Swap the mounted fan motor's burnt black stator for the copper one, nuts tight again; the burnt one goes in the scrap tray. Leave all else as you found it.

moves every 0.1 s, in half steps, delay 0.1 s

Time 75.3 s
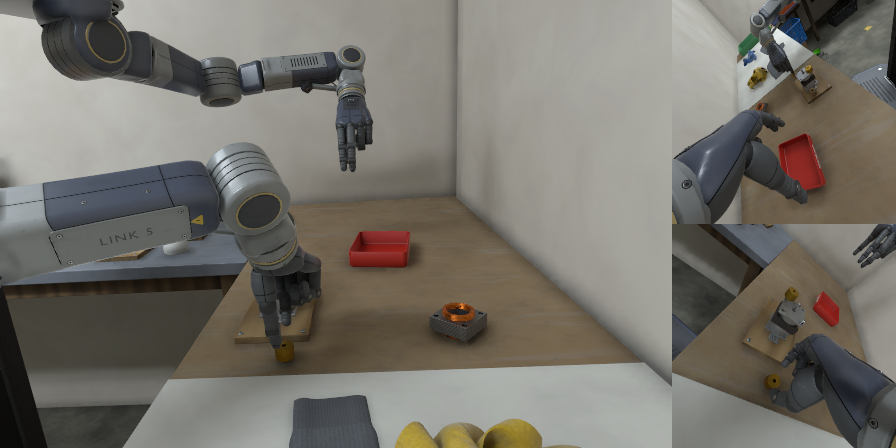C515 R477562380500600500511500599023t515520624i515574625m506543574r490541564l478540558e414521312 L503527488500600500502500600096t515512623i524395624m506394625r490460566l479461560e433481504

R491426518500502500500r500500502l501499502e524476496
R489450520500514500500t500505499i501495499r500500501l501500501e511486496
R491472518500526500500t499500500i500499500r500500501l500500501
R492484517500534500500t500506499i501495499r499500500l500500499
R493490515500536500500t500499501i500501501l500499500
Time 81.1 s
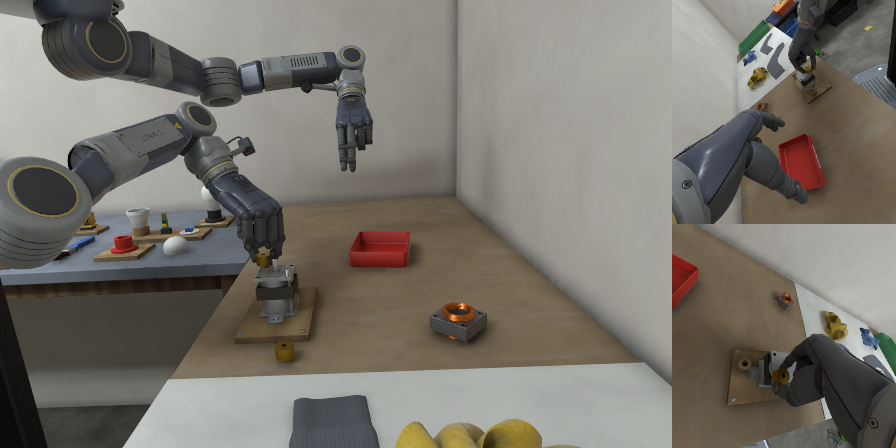C515 R466555418500600500587500451007t516531624i515564626m507544568r490540561l479540555e419519358 L503527488500600500502500600096t515512623i524395624m506394625r490460566l479461560e433481504

hold
Rm500500497r500501497l501501498
R497498500501496498500
R497498500500486500500m500500497r500501498l500501498
R497498500500448500500
R498500499500410500500
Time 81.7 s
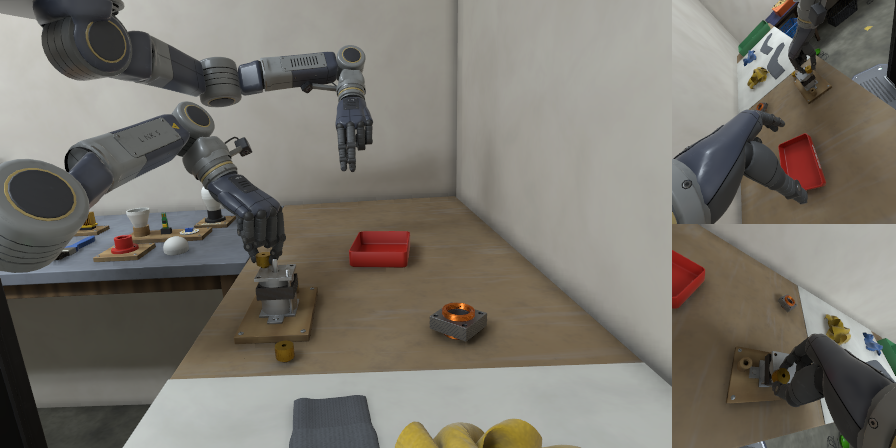C515 R466555418500600499595500468007t515531624i515564626m507544564r490541557l478541552e418521353 L503527488500600500502500600096t515512623i524395624m506394625r490460566l479461560e433481504

R497500498502394501500m500501499r500501499l500501499e494524405
R496500499502392501500
R497500500500390500500
R497500500500392500500e508488435
R497500500500396500500
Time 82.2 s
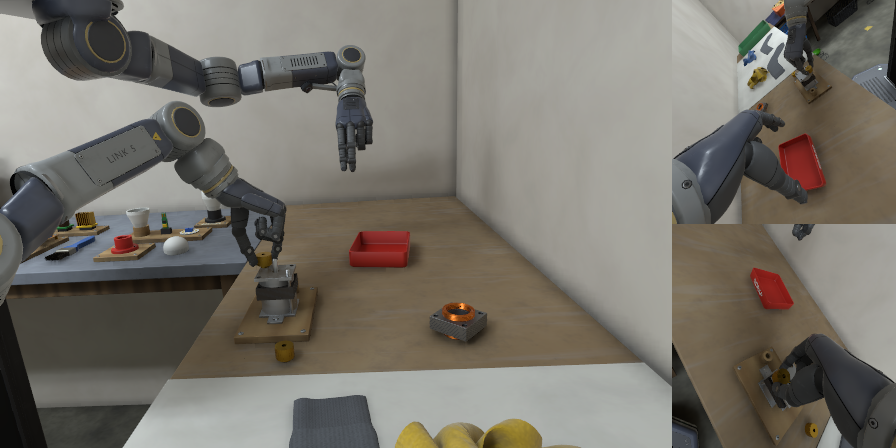C515 R466554418500600499577501564008t515531625i515564626m507545563r490542556l478542551e417524331 L503527488500600500502500600096t515512623i524395624m506394625r490460566l479461560e433481504

R497500500502398501500
R497500500502400501500
R497500500502400501500
R497500500502398501500
R497500500502398501500
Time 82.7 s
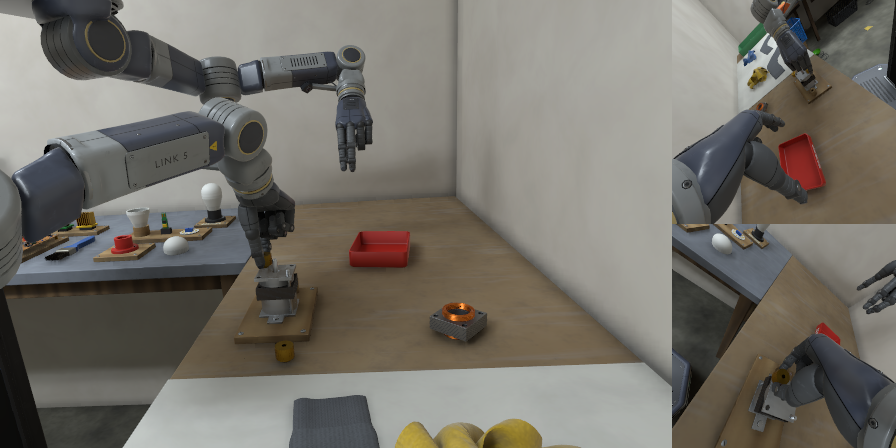C515 R466554418500600499492501600008t516530625i516563625m507545563r490542556l478542551e427513330 L503527488500600500502500600096t515512623i524395624m506394625r490460566l479461560e433481504

R497498500502420501500
R494498501500460500500
hold
Rt499523492i503480493r500501499
hold
